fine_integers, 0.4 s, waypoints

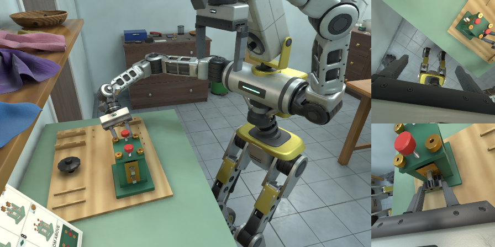R 499 -255 928, 8 71 -70, 91 -34 -25, 41. L 392 94 1305, 0 0 -100, 0 -100 0, 110. Base. Camera 830 507 1486, -54 -66 -51, -77 64 0
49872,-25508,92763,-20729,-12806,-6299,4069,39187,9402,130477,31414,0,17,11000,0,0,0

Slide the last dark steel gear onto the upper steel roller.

50105,-24959,92832,-20567,-12859,-6378,65,39179,9406,130479,31414,1,19,11000,0,2,0
